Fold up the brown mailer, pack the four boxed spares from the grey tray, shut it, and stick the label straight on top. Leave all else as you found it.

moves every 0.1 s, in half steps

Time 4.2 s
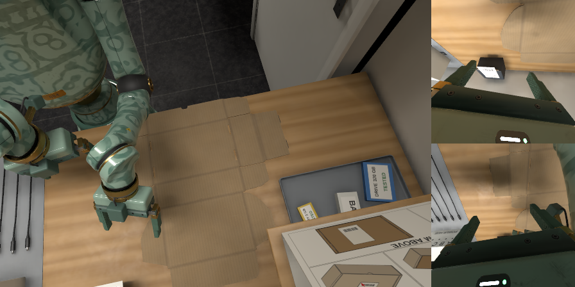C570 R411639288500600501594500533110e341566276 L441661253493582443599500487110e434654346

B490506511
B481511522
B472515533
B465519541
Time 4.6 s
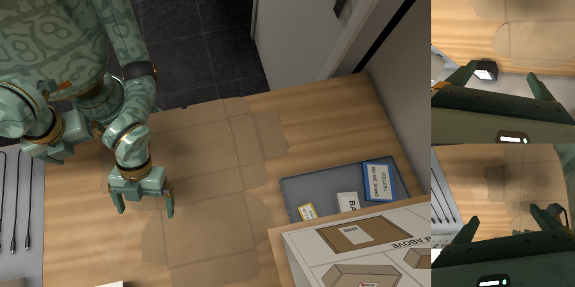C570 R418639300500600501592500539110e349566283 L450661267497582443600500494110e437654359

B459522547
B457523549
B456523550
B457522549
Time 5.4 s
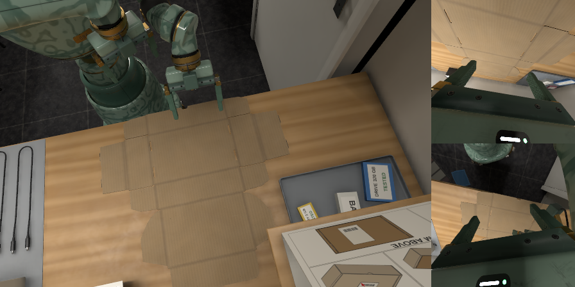C570 R439639354500600501579500561110e377566320 L478661330511582443598500519110e442654415

hold
hold
hold
hold
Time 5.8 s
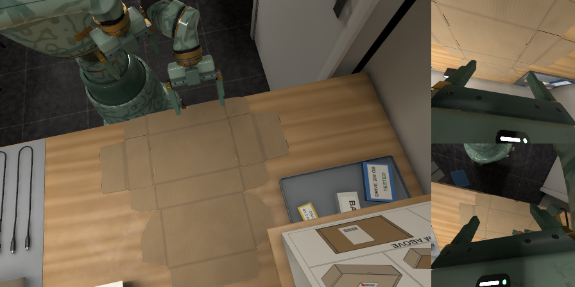C570 R439639355500600501579500562110e378566321 L479661332512582444598500520110e442654417

hold
hold
hold
hold
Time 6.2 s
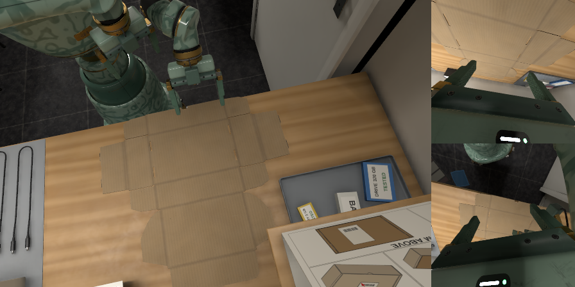C570 R439639355500600501579500562110e378566321 L479661332512582444598500520110e442654417

R497500508502502500500
R495502518508508503500
R490506529514514505500
R485508541519520507500e500512496
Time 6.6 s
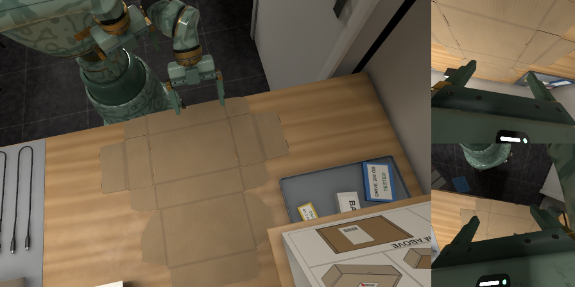C570 R438640359498600506582498557110e378568321 L479661332512582444598500520110e442654417

R480508557525526510500e500514496
R477504568531534514500e500520494
R476500578537540519500e501530492
R475492586542546525500e499536490
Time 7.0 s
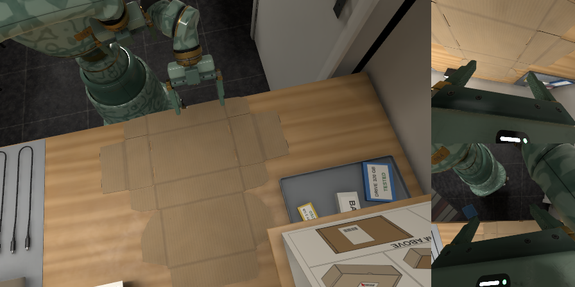C570 R433641373492595530594498534110e378572319 L479661332512582444598500520110e442654417

R479478593548552530500e495540488
R487464593552556534500e491546485
R497446590557562540500e487552483
R510428579565566549500e481556481
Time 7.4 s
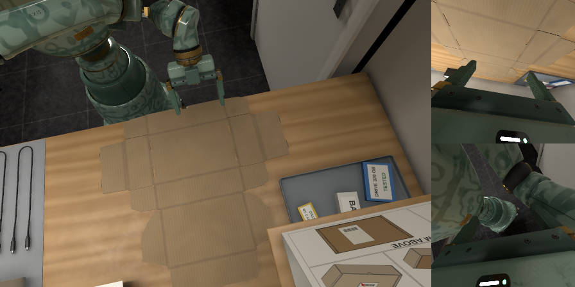C570 R430633393490574567598518495110e376581317 L479661332512582444598500520110e442654417

R528410560570570555500e474560478
R543396535574574562500e468564478
R558386506581574570500e462566477
R572382469591572577500
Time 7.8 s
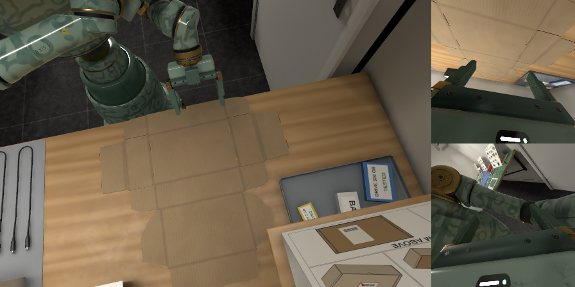C570 R437615401507534594572563472110e370594312 L479661332512582444598500520110e442654417

R581390430596568583500
R582404390604562590500
R579430357612556591500
R573462325620552591500
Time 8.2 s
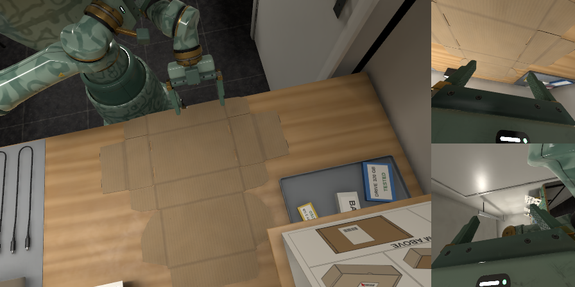C570 R457591379554478582501597525110e360608309 L479661332512582444598500520110e442654417

R563500300626550590500
R546542289624550585500
R523580301609550574500
R503608322591550569500
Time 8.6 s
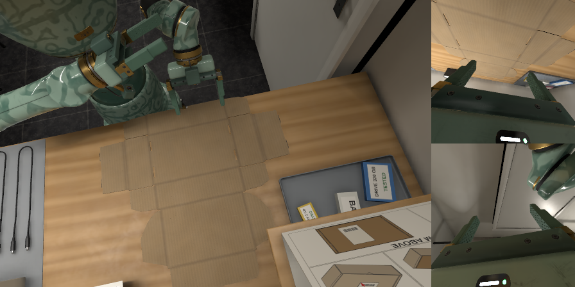C570 R467598335592475530478530593110e345620309 L479661332512582444598500520110e442654417

R483620352572548562500
R467626379556544558500
R453624406542536555500e461530511
R443620426534530555500e465526511
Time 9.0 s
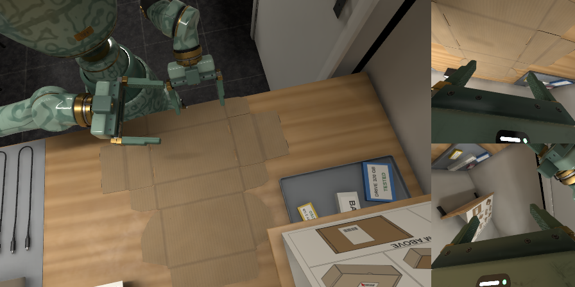C570 R461625309599513496506482598110e335628311 L479661332512582444598500520110e442654417

R434616441528526552500e467522512
R429604457524522550500e471518510
R424596468522518548500e473514508
R423584478521514544500e473512508
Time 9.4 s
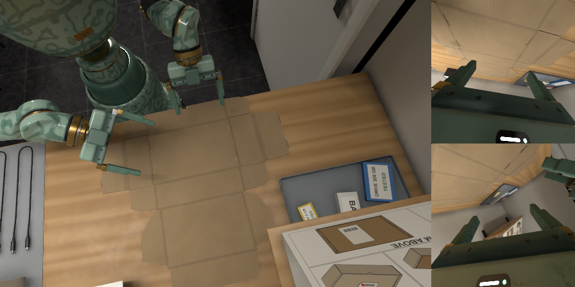C570 R447648298586550487531470590110e328632313 L479661332512582444598500520110e442654417

R427572485517510539500e477510506
R430562493515508535500e479508506
R436552497514506531500e482506505
R442542498512504527500e486504505
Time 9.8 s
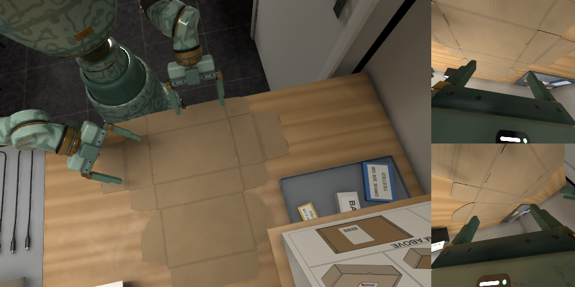C570 R432662296569571490544469584110e323634314 L479661332512582444598500520110e442654417

R452534500508502523500e490504503
R462524501507502519500e492502501
R472518502505500514500e494502502
R482510501503500508500e496502502
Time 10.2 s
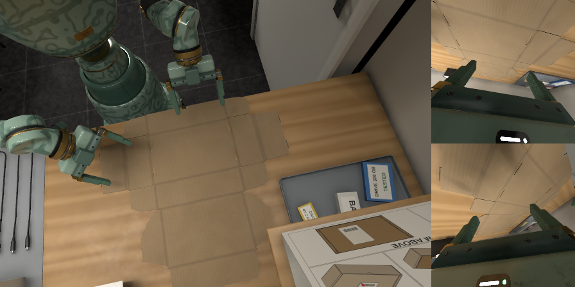C570 R423668296559581494550470582110e321635315 L479661332512582444598500520110e442654417

hold
hold
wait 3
R500498502
hold
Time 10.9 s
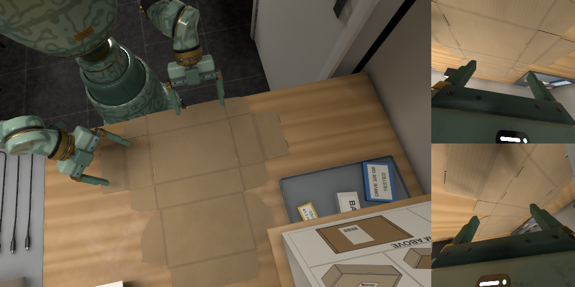C570 R422668297558582494550470581110e321635315 L479661332512582444598500520110e442654417

R500498502
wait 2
R500522500500500500469 L487530487500500500497
R502544500500500500460 L476562474500500500495
R504554500500500500460 L472574470
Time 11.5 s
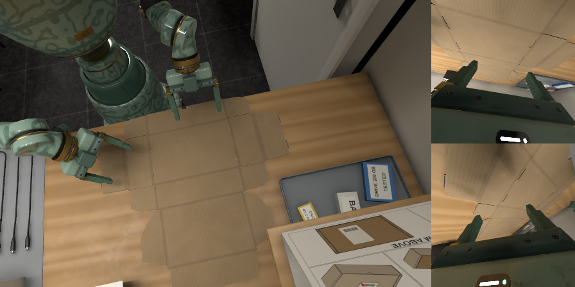C570 R422673296557582494550470581081e321637316 L476668329512582444598500520105e441655418

R504554500500500500460 L470572470498500500497
R504552500498500500460 L470574470
R504550500498500500460 L470572472
R502548500500500500468 L474566474
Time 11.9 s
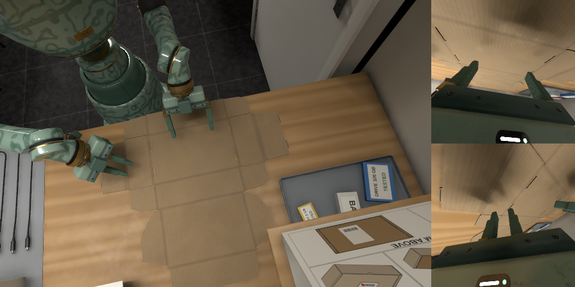C570 R424685296557582494550471582022e323641320 L470684322512582444598500521102e439656419

R502542500 L481558481
R502536500 L489544489
R500528500 L494532496500502500497
R498514500 L498516500500502500497
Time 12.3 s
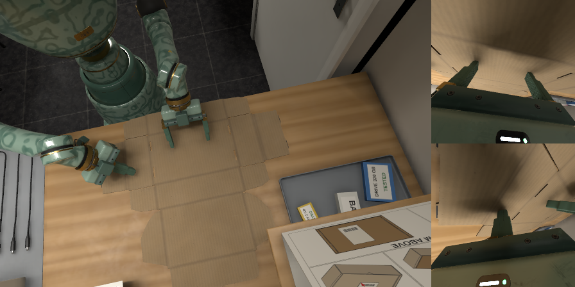C570 R424693296558582494550471581000e324643322 L467694319512582444598500520101e438656419

hold
hold
hold
hold
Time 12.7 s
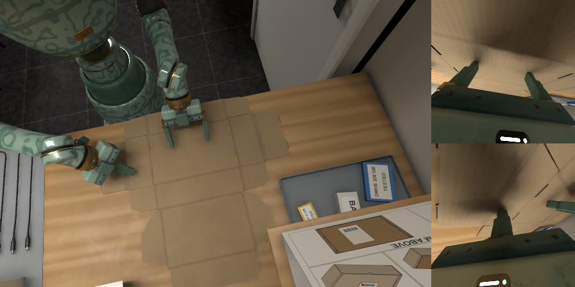C570 R424693296558581494550470582000e324643322 L467694319511581443598500520100e438656419

R494508522 L496510524
R491508543 L493508544
R488510557 L492508556
R488510557502500502500 L492508556
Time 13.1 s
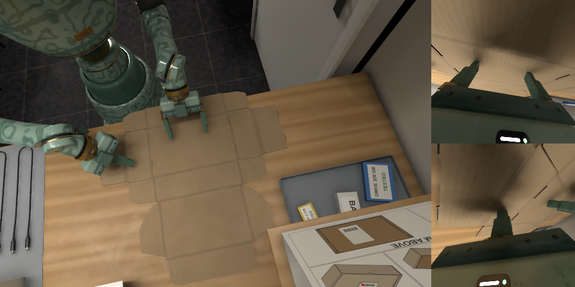C570 R422692304558581493550471582000e321645324 L466694328512581443598500520099e436659426

R488510557 L490508553
R488510557 L490508553502502500500
R488510559504502502500 L490508553
R490508559 L490508553
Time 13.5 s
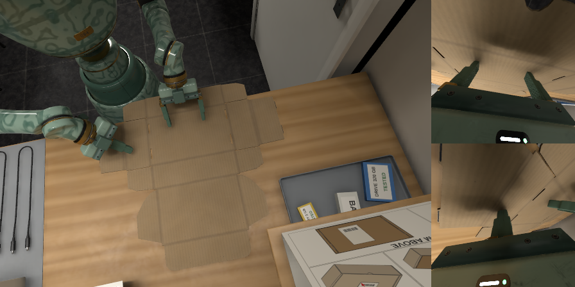C570 R420693313558581492551471581000e317647328 L464694337511581443598500519099e434662436

R490510559 L490508553
R490510555 L490508549502502500500
R493510536 L496506532
R497510518 L499508514
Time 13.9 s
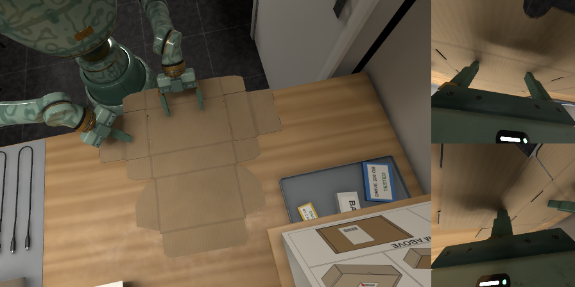C570 R418693323558581492552471581000e314650332 L462694346511581442598500519099e432664444

hold
R500508506
R499508508 L500508504
R497508512502498502500 L495508514504498500500
R495508518502496502500 L492508521504496500500
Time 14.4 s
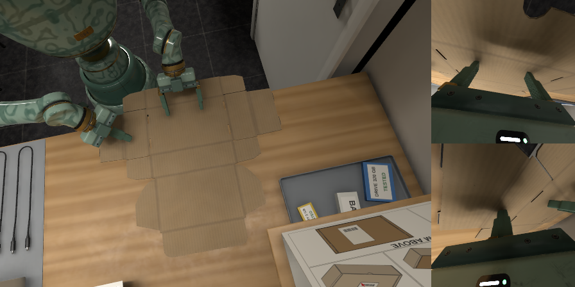C570 R418693323558581492551471581000e314650332 L462694347511581443598500519099e432664445

R495508516502496502500
L497508508
hold
hold
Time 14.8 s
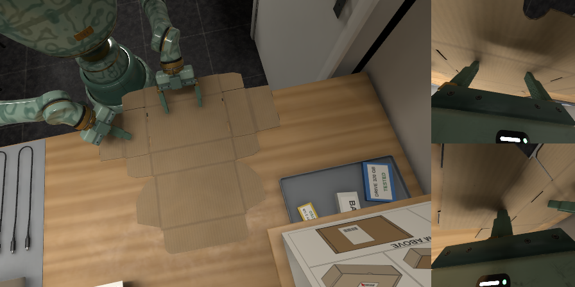C570 R418693325558581493550471582000e314650332 L461694349512581443598500520099e430664447

R482472493511502489500 L499490512502500500500
R465436479522506476500 L496478524500500500500
R461420465524510472500 L492478548494500498500
R469428460524510472500 L490492573490502497500
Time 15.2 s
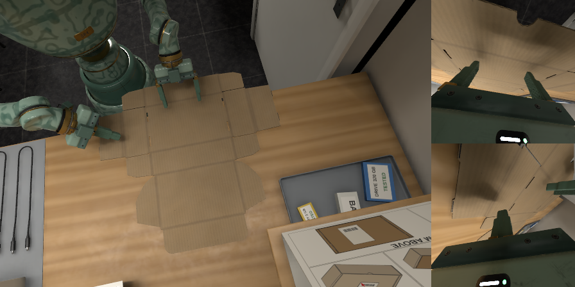C570 R412682320569573500548455575000e302644329 L460691354512580442598500520099e429664453

R486450447522508470500 L492500584488504499500
R501470428522508470500 L492506576488502499500
R510482415522510470500 L494518548492502497500
R513486411522510470500e516504497 L497530518494500498500
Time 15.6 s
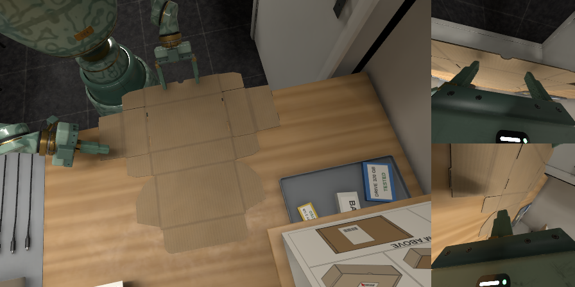C570 R411674306583555506540433563000e297638325 L458692370512575435598500518099e428662472

R513488411522510470500e530520506 L500534502494500500500
R515488413520510469500 L500532500492500499500
R515488413520510471500 L500532498492500497500
R516492415520508471500 L500532496492500497500
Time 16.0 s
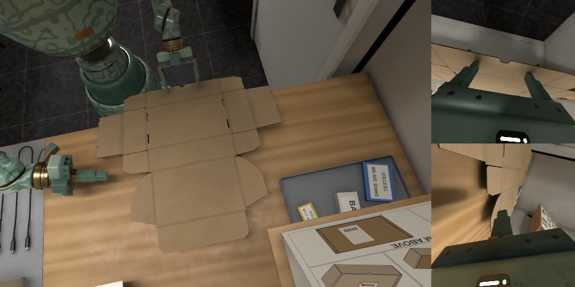C570 R414672286594534507527416547000e306643326 L459699369513571431598499518099e426661475

R521508429518508475500 L501530492490500497500e492500501
R526520450513506483500 L501528492492500499500
R518516475507504492500 L500518496496500500500
hold
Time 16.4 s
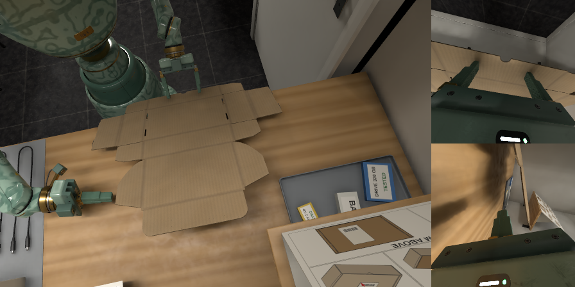C570 R418675274598521506517409538000e320646326 L459705368514567427598499518099e426661475

hold
hold
R500500500500500500500
hold
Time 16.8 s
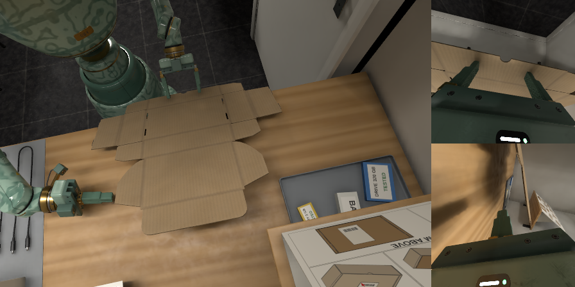C570 R418675274598521505517409538000e320646326 L459705368514567428598499518099e426661476

R516502503
R544508505
R564514507
R568514507
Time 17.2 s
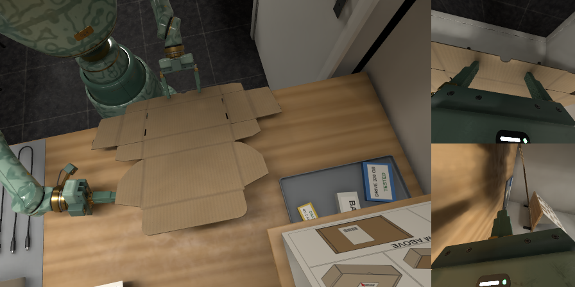C570 R427676275598520506517409538000e328646326 L459705368514567428598499518099e426661476

R566514507
R568514507
R552510504 L500494502
R524504502 L497484508504500502500
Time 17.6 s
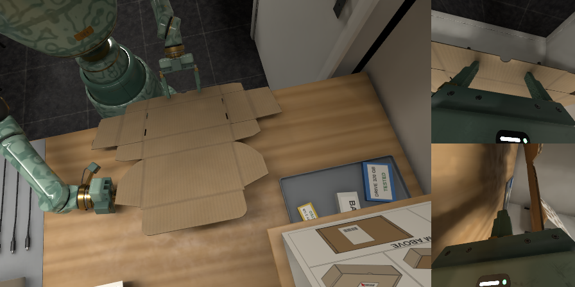C570 R440679276598520506517409537000e343644326 L459705368514568428598499518099e425661476

L497474512506500502500
L495470510
L501466492
L509462463496500500500
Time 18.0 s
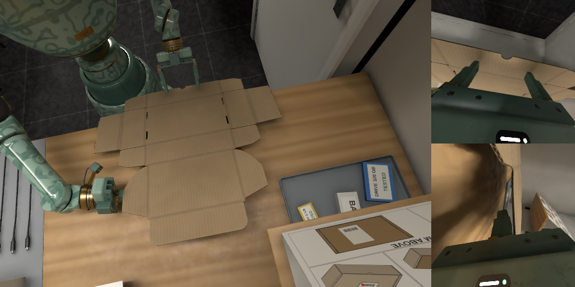C570 R441679277598521505517409537000e343643326 L458698369514569429598499518099e426661476

L515462435492500499500
L516470417492500497500
L519474407494500498500
L521476405494500500500
